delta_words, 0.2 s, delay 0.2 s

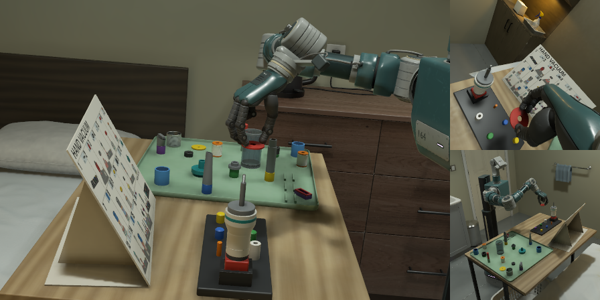R 84 363 1223, 1 100 0, -91 0 -40, 28, tips 16 26 124, 24 67 124, 6 70 125, -11 43 57, -22 42 51. Base. Camera 615, 2 31 95, 100 -7 0

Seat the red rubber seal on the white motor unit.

R left 15 up 16 near 103 ccw 6 close 15t500507498i500499500m500496499r500500500l500500500 B500500500
